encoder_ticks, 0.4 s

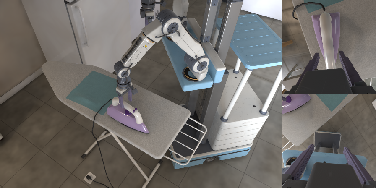R joints -39 -8 106 0 82 39, 501 -8 1277, 0 0 -100, 0 -100 0, 80. L joints 12 28 108 0 44 -64, 685 268 1037, 0 0 -100, -79 -61 0, 52. Torso joints 793. Camera 731 1100 2035, -10 -66 -75, -98 19 -3
1608,1958,3249,2048,2985,2488,80,2181,2369,3277,2049,2545,1320,52,793

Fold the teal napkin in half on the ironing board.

1608,1957,3249,2048,2985,2488,80,2181,2415,3293,2049,2483,1327,52,793
